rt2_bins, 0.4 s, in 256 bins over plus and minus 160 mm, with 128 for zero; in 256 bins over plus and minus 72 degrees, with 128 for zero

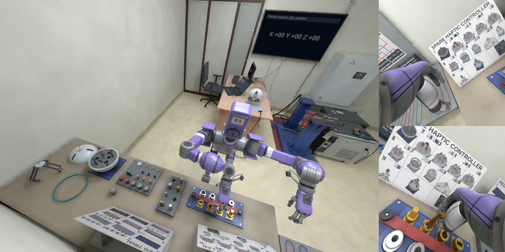R 559 29 128, 3 2 -100, 100 -1 3, 11, tips 16 36 123, 24 61 125, 6 61 125, -10 44 56. L 530 354 243, 0 0 -100, -100 0 0, 50, tips 15 -14 124, 24 -80 125, 6 -79 125, -10 -40 66. Base. Camera 961 -102 1000, -75 -21 -63, -31 95 6

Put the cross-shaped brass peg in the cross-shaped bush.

0 127 128 123 128 127 127 254 128 128 128 128 128 128 128 128 128 128 128 128 128 128 128 128 128 128 121 128 128 128 128 128 128 128 128 128 128 128 128 128 128 128
